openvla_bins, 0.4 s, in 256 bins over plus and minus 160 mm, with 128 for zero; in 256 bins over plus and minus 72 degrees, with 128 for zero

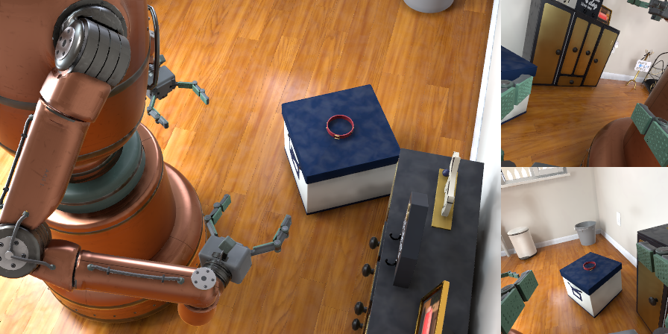R 17 90 1472, 46 -67 59, 89 28 -37, 138. L -186 -159 1981, 64 65 -41, -77 51 -39, 138. Camera 1877, -6 -57 -82

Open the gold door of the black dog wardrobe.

128 128 128 128 128 128 255 130 145 152 128 128 128 255
